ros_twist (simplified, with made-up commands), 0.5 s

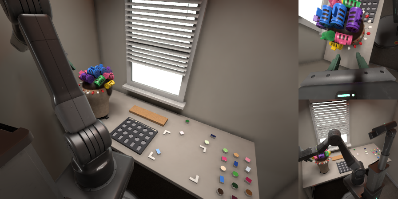R 425 362 322, 29 -41 -87, -96 -8 -28, 50. Base. Camera -204 -260 672, 81 18 -56, 26 -96 6

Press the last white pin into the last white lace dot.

twist: {linear: {x: -0.134, y: 0.024, z: 0.041}, angular: {x: -0.16, y: 0.08, z: 0.03}}
gripper: {position: 0.050}
cmd_vel: {linear: {x: 0.000, y: 0.000}, angular: {z: 0.000}}
